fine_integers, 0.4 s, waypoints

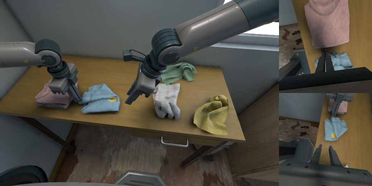R 433 86 973, -1 42 -91, 100 0 0, 31. L 464 352 875, 0 0 -100, 100 -1 0, 4. Base. Head 7 53. Camera 129 11 1413, 60 7 -80, 12 -99 0
43261,8628,97349,-19737,-19796,-4350,3074,46379,35189,87504,-22353,-22070,31,422,0,0,0,1219,9205

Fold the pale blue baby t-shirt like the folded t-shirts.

42520,14673,96213,-19705,-19749,-4391,2774,49118,34526,91539,-23303,-21073,38,530,-10,-20,-1,1202,9188
